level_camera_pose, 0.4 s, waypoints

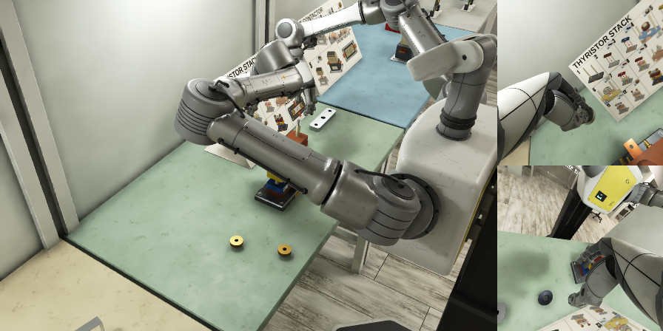R 177 809 1348, 1 100 0, 30 -1 -95, 67, tips 12 9 134, 25 93 136, 7 93 135, -11 44 72. L -4 737 1194, 0 100 1, 75 1 -67, 6, tips 16 -38 134, 26 -59 136, 7 -61 135, -11 -46 60. Base. Camera 987, 0 62 79, 100 0 0
R544702587501600500530499405067t500500500i500500500m500500500r500500500 L499684549500600501575501433006t500500500i500500500m500500500r500500500 B500500500

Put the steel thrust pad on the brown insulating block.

R546729594500600500509500400068 L526679538500600500582500443000t501480493i497512496m499509495r500500501
